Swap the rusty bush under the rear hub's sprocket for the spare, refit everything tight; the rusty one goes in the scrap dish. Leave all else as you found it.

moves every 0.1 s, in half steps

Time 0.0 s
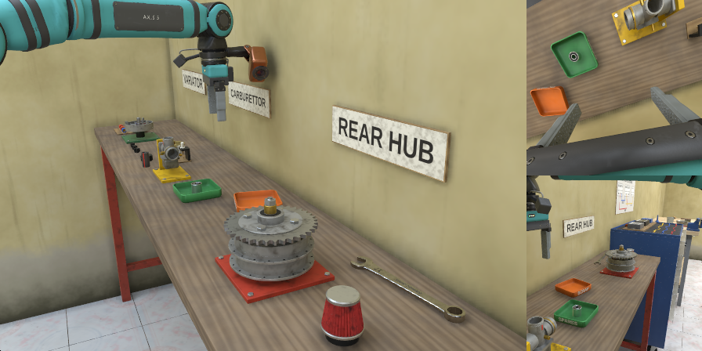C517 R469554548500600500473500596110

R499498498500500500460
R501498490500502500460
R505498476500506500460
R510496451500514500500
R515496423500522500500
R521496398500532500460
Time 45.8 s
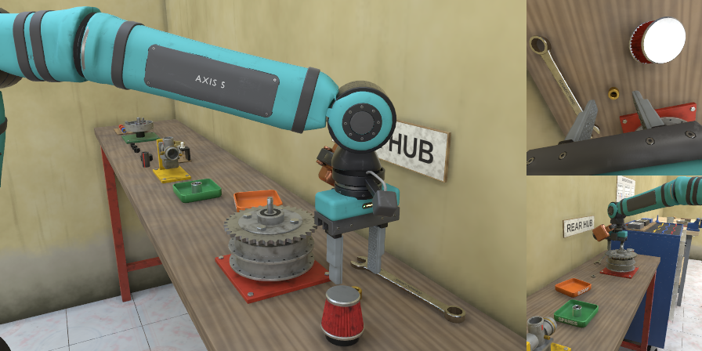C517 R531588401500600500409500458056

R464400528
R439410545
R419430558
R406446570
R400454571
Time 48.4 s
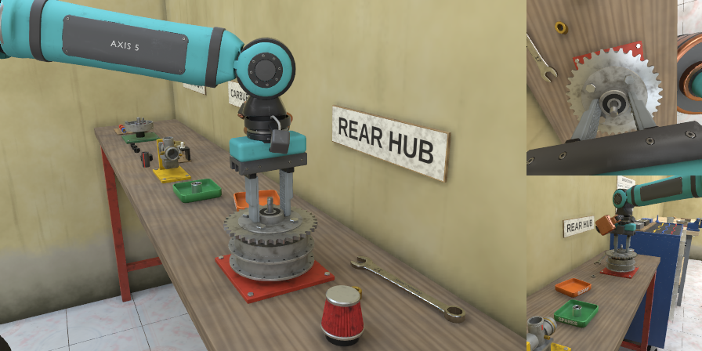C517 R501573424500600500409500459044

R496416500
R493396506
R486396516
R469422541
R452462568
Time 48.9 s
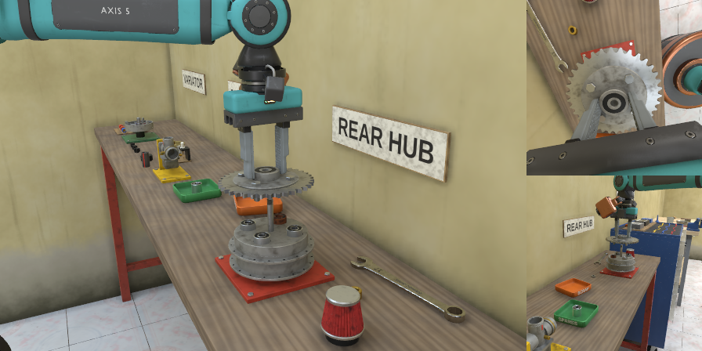C517 R500556425500600500409500459044

R438502591
R430524598
R428536601
R429540599
R433548595
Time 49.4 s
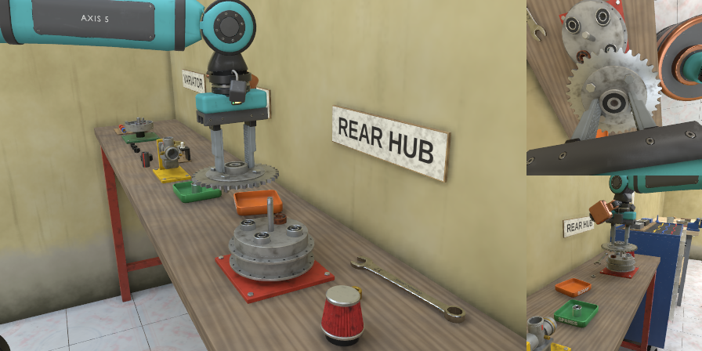C517 R487559444500600500409500459044

R437556586
R453574564
R468586542
R485592519
R492586507
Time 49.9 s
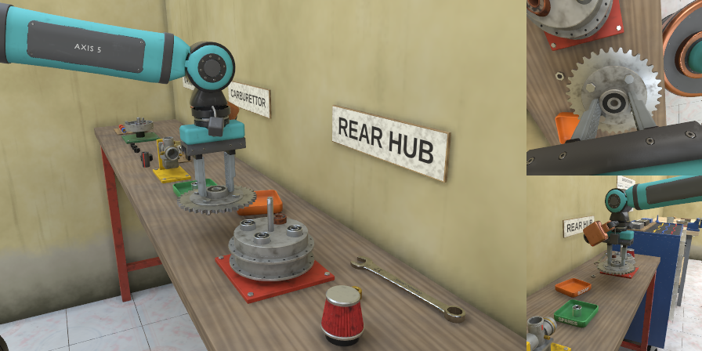C517 R476575459500600500409500459044

R497568501
R498548499
R498530499
R498520499
R498508499
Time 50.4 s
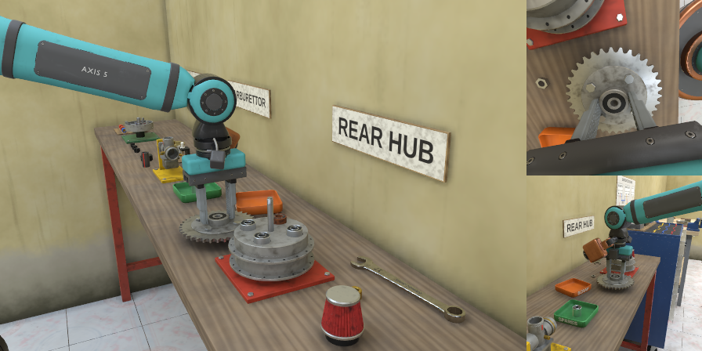C517 R476589460500600500409500459044

hold
hold
R498502499500500500512
hold
hold
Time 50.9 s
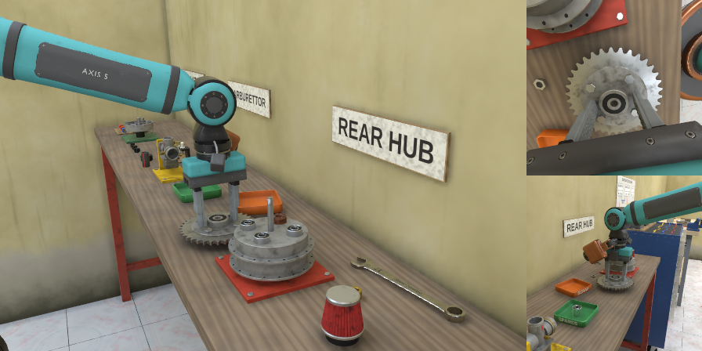C517 R476590460500600500409500459056

hold
R498490499
R498478499
R506458492
R520444480
R542438460
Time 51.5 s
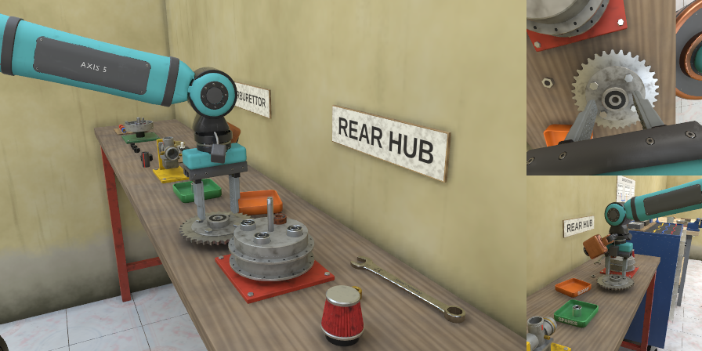C517 R477585459500600500409500458056

R565444439
R581450422
R588456414
R588456414498500499482
R587458416
